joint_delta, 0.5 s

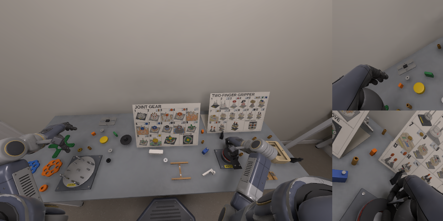R joints 71 8 -30 98 24 -79 -38, 396 -404 66, -8 0 -100, 100 -2 -8, 10, tips 17 30 106, 18 64 108, 6 45 63, -10 43 56, -22 42 51. L joints 92 32 -50 116 43 -86 -10, 406 438 252, 17 3 -98, -97 -17 -17, 95, tips 15 9 124, 21 -101 126, 4 -102 125, -13 -103 122, -28 -102 104. Torso joints 663. Base. Head -3 46. Camera 113 -4 726, 69 -3 -72, -5 -100 0

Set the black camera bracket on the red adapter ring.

R500501500500500499501505t500496501i500504500m500500500r500500500l501500500 L500500500500500500500499t500500500i500499500m500500500r500500500l500500500 B500500500
